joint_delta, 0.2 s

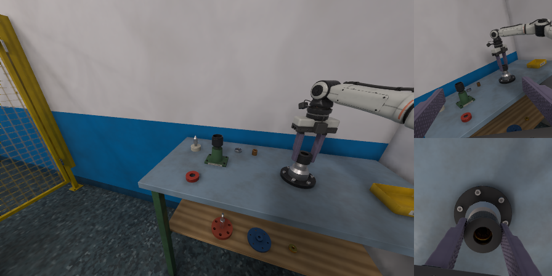R joints -49 121 49 59 109 -96 -160, 483 -552 101, 0 0 -100, -44 -90 0, 54. L joints 31 43 30 136 -63 79 -10, 325 167 310, 37 -93 -7, -92 -36 -14, 128. Torso joints 213. Camera 157 -30 398, 87 -30 -40, -33 -95 0

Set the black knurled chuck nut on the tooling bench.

R501500500500500499494490 L499499501500501501500500
